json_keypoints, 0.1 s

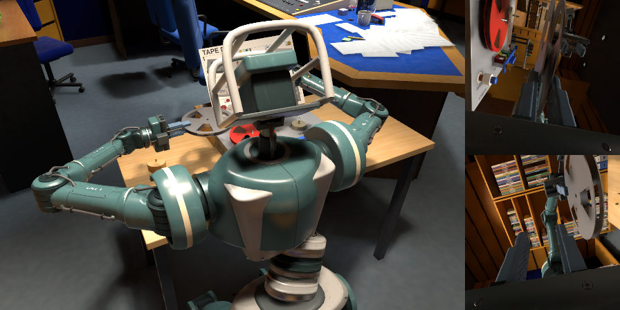R 472 -167 297, 1 100 -7, 0 -7 -100, 32. L 473 44 213, 0 -100 0, 0 0 100, 12. Base. Camera -524 338 838, 74 -34 -59, -43 -90 -2
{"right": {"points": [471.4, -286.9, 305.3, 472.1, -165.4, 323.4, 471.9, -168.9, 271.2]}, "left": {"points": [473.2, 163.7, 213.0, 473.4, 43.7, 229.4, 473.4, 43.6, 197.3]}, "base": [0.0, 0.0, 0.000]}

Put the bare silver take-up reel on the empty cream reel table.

{"right": {"points": [468.1, -285.9, 299.9, 469.2, -165.8, 325.4, 468.8, -166.1, 273.1]}, "left": {"points": [469.9, 159.2, 217.0, 469.9, 39.3, 227.9, 469.9, 39.1, 207.9]}, "base": [0.0, 0.1, 0.000]}
